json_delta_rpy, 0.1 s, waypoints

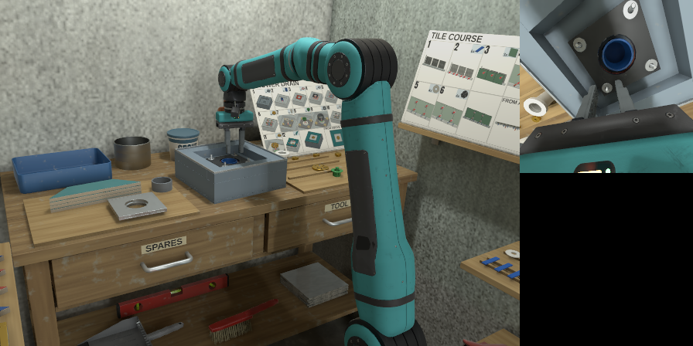R 757 -9 94, -6 1 -100, 25 97 0, 32. Camera -466 682 517, 79 -51 -34, -53 -85 3

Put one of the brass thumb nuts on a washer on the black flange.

{"arm": {"position": {"x": -2.2, "y": -22.0, "z": 23.2}, "rotation": {"roll": 0.3, "pitch": -0.6, "yaw": 5.5}}}
